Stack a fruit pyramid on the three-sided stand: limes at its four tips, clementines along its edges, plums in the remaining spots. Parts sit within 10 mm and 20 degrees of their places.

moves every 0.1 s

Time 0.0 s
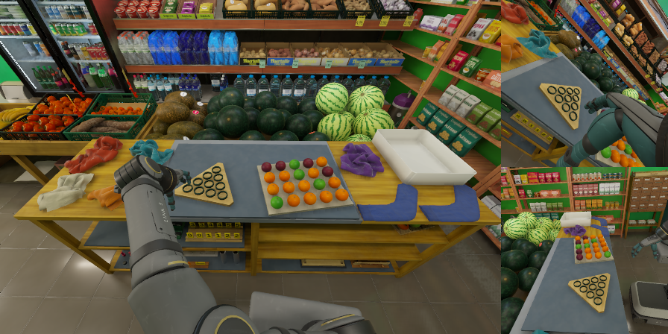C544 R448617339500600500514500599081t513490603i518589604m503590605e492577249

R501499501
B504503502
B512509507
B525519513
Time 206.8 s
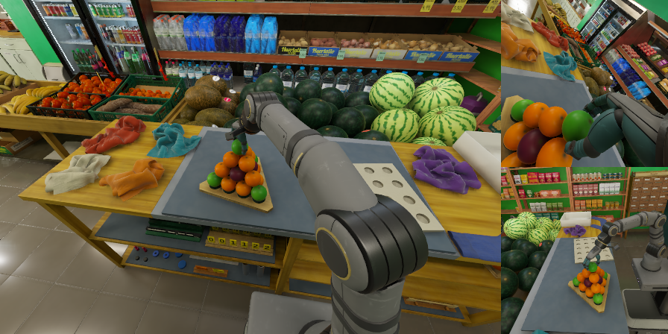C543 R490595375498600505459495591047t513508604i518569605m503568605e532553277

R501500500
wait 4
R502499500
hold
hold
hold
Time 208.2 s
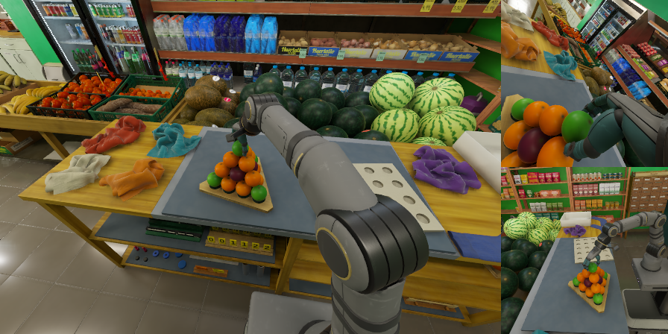C543 R490596376498600505459495591051t513506604i518570605m503569605e532553277

Rt500499500i500503500m500503500
R501499500t500498500i500503500m500503500
R501494500t500492500i500508500m500509500
R502487498t500488500i500512500m500513500
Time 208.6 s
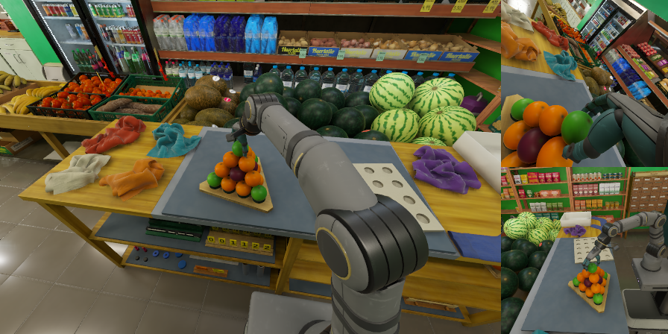C543 R490596376498600505459495591063t513501605i518577605m503576605e532553277

R505476490t500486499i500512500m500516500
R510466480
R516459464i500505499
R521458452
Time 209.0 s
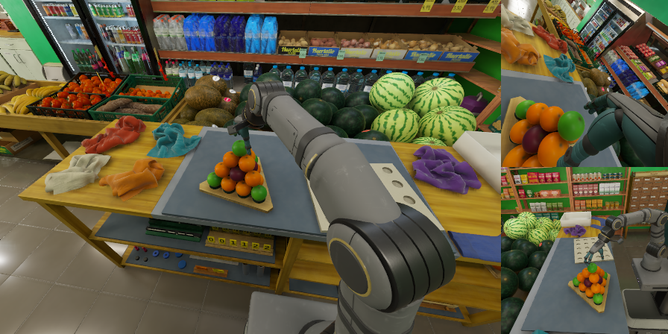C544 R495585368498600505459494591081t513490603i518588605m503589605e535550271

R524462446
R524468447
R520477455
R515485466499500500500
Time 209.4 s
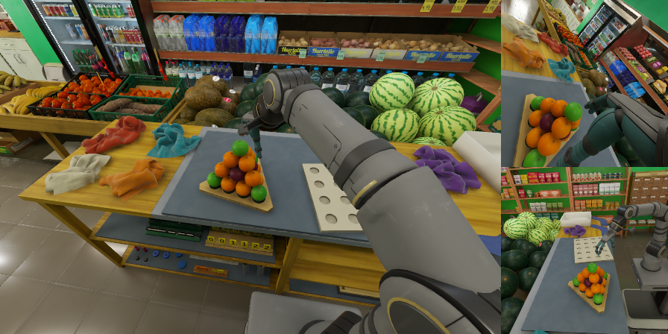C543 R499577356498600506459494591081t513490603i518589604m503589605e542548259

R510491479
hold
hold
hold
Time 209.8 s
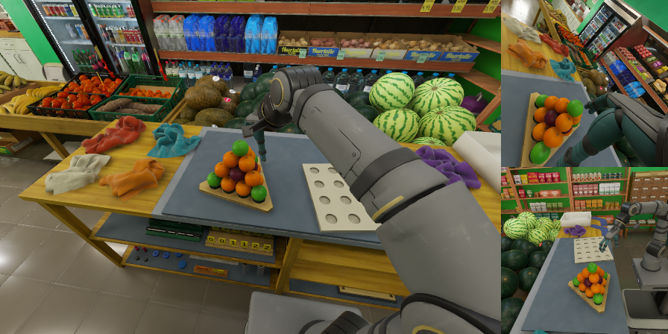C543 R501575350498600505459495591081t513490603i518589604m503589605e544548255

R501500500
hold
hold
hold
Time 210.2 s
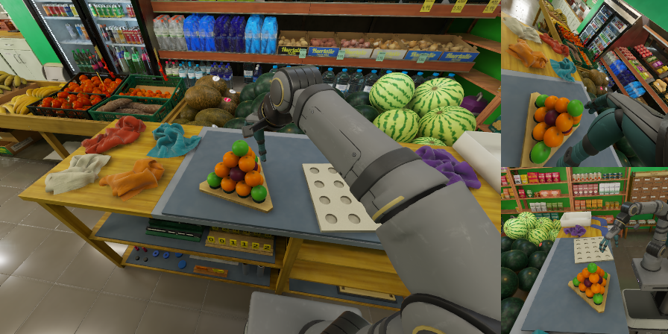C543 R501575350498600505459495591081t513490603i518589604m503589605e544548255

hold
hold
hold
hold
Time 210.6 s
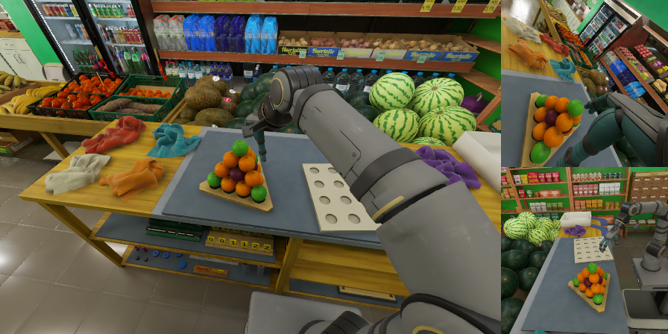C543 R501575350498600505459495591081t513490603i518589604m503589605e544548255

done
